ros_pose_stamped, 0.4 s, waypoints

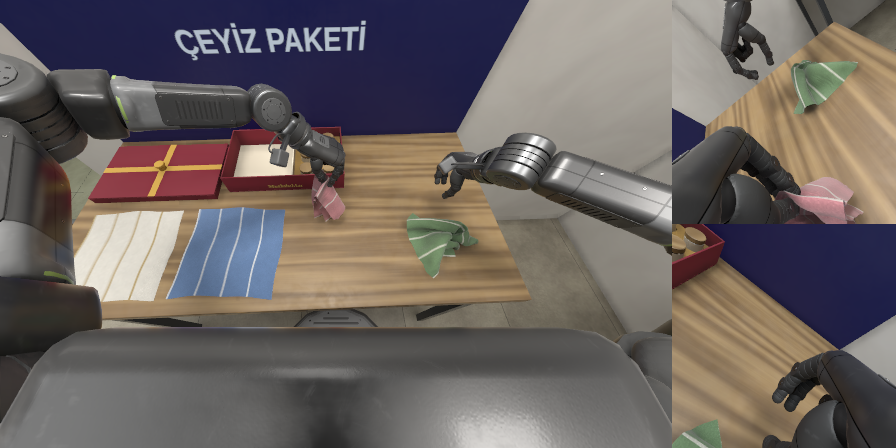R 435 -282 152, 0 0 -100, 100 0 0, 31, tips 15 24 124, 24 70 125, 6 70 125, -10 40 66, -21 39 59. L 440 17 169, 0 0 -100, -8 100 0, 0, tips 13 -37 125, 21 -49 125, 6 -49 127, -10 -43 56, -22 -42 51. Base. Head 0 60. Camera 65 -2 615, 49 0 -87, 0 -100 0
right_pose: {position: {x: 0.4346, y: -0.2821, z: 0.1519}, orientation: {x: -0.706, y: -0.709, z: -0.002, w: 0.001}}
right_gripper: {position: 0.0307}
right_thumb: {thumb_x: 0.0149, thumb_y: 0.0239, thumb_z: 0.1239}
right_index: {index_x: 0.0242, index_y: 0.0695, index_z: 0.1250}
right_middle: {middle_x: 0.0064, middle_y: 0.0697, middle_z: 0.1251}
right_ring: {ring_x: -0.0097, ring_y: 0.0400, ring_z: 0.0662}
right_little: {little_x: -0.0214, little_y: 0.0390, little_z: 0.0592}
left_pose: {position: {x: 0.4402, y: 0.0174, z: 0.1693}, orientation: {x: -0.041, y: 0.999, z: 0.002, w: 0.000}}
left_gripper: {position: 0.0000}
left_thumb: {thumb_x: 0.0133, thumb_y: -0.0371, thumb_z: 0.1250}
left_index: {index_x: 0.0214, index_y: -0.0490, index_z: 0.1252}
left_middle: {middle_x: 0.0056, middle_y: -0.0491, middle_z: 0.1269}
left_ring: {ring_x: -0.0101, ring_y: -0.0428, ring_z: 0.0560}
left_little: {little_x: -0.0218, little_y: -0.0420, little_z: 0.0511}
base: {forward: 0.0000, left: 0.0000, turn_left: 0.000}
head: {pan: 0.000, tilt: 1.046}

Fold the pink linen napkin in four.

right_pose: {position: {x: 0.4342, y: -0.2818, z: 0.1522}, orientation: {x: -0.706, y: -0.709, z: -0.002, w: 0.000}}
right_gripper: {position: 0.0306}
right_thumb: {thumb_x: 0.0149, thumb_y: 0.0240, thumb_z: 0.1239}
right_index: {index_x: 0.0242, index_y: 0.0694, index_z: 0.1250}
right_middle: {middle_x: 0.0064, middle_y: 0.0701, middle_z: 0.1252}
right_ring: {ring_x: -0.0097, ring_y: 0.0400, ring_z: 0.0664}
right_little: {little_x: -0.0213, little_y: 0.0393, little_z: 0.0590}
left_pose: {position: {x: 0.4449, y: 0.0343, z: 0.2003}, orientation: {x: -0.149, y: 0.989, z: -0.001, w: -0.001}}
left_thumb: {thumb_x: 0.0186, thumb_y: -0.0686, thumb_z: 0.1103}
left_index: {index_x: 0.0197, index_y: -0.0365, index_z: 0.1195}
left_middle: {middle_x: 0.0046, middle_y: -0.0329, middle_z: 0.1172}
left_ring: {ring_x: -0.0102, ring_y: -0.0431, ring_z: 0.0558}
left_little: {little_x: -0.0212, little_y: -0.0411, little_z: 0.0517}
